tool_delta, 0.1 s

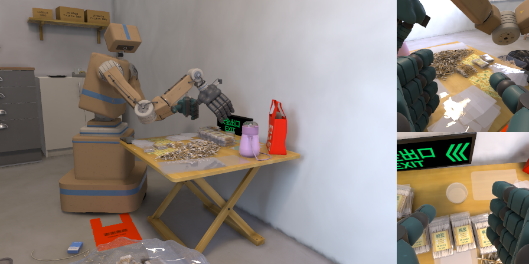R 131 233 1705, 56 79 24, 42 -2 -91, 88, tips 0 -58 180, 43 55 184, 14 55 184, -14 55 184, -43 55 184. L -84 241 1834, -7 10 -99, -100 0 7, 87, tips 0 58 181, 43 -55 184, 14 -55 184, -14 -55 184, -43 -55 184. Camera 883, 0 20 98, 100 -1 0

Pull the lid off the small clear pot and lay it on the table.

R506496521502486493501t500499500i500500500m500500500r500500500l500500500 L499500500500500500501t500501500i500499500m500499500r500499500l500499500
